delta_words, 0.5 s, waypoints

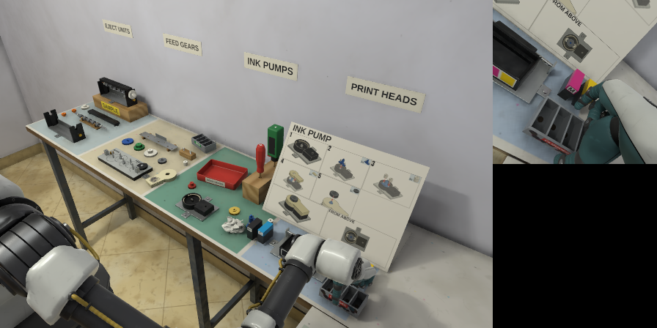R 226 749 577, 0 100 0, 64 0 77, 47, tips 15 4 124, 15 89 126, 6 43 74, -10 41 64, -22 39 58. Base. Camera 803, -1 55 83, 100 2 0

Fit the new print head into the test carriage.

R left 42 up 94 away 21 tipaway 0t500499500i500501500m500500500r500499502l500500502 B500500500
